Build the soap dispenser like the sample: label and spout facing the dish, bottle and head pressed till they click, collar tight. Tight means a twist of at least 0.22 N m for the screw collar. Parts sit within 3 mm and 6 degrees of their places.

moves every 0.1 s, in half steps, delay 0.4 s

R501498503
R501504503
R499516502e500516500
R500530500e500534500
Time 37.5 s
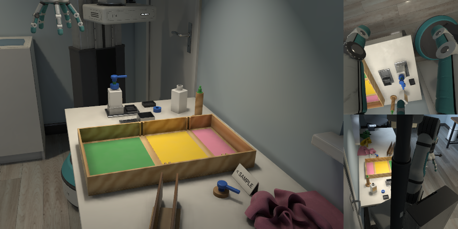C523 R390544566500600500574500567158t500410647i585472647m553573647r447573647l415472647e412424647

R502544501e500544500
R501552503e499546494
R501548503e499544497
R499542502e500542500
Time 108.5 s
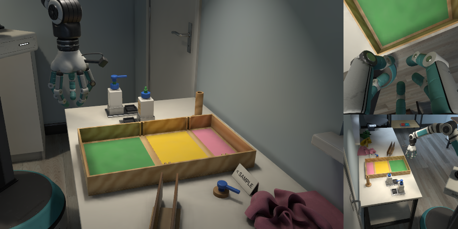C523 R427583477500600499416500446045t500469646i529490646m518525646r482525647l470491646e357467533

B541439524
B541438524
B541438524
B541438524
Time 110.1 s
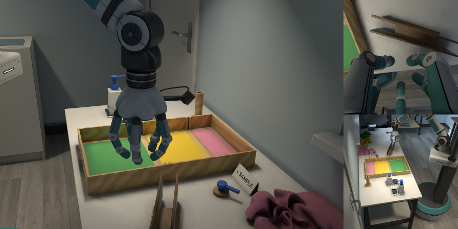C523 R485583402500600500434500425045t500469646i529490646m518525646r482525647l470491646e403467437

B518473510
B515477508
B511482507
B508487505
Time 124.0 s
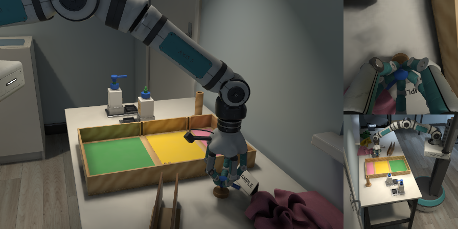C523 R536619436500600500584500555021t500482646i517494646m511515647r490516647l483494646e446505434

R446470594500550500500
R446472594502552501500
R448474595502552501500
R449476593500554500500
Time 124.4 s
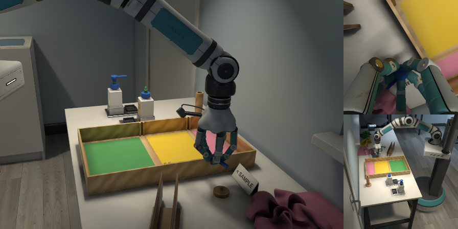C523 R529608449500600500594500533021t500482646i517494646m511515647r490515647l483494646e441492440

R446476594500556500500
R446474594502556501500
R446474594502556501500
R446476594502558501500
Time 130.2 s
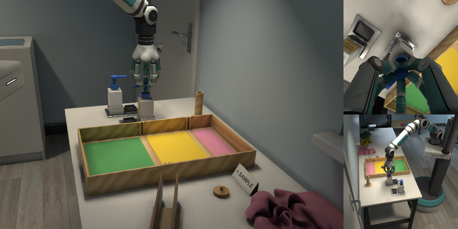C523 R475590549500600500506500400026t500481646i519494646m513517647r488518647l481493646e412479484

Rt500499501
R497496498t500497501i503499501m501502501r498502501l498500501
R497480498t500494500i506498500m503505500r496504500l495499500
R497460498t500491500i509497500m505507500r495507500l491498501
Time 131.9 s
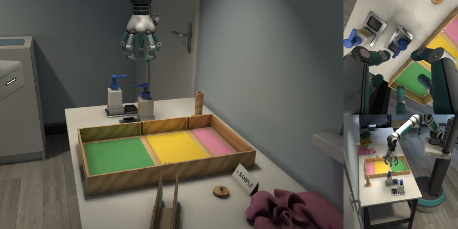C523 R471564545500600500506500400070t500457647i541487647m526535647r475535647l459486646e404466476

hold
hold
hold
hold
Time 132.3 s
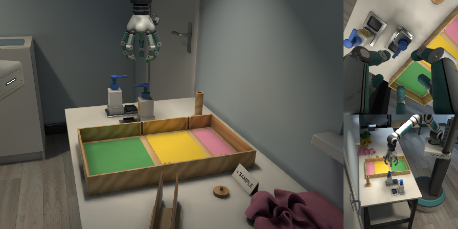C523 R471564545500600500506500400070t500457647i541487647m526535647r475535647l459486646e404466476

hold
hold
hold
hold
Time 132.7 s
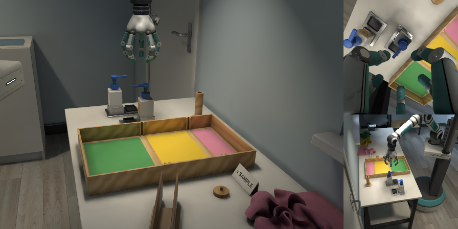C523 R471564545500600500506500400070t500457647i541487647m526535647r475535647l459486646e404466476

done
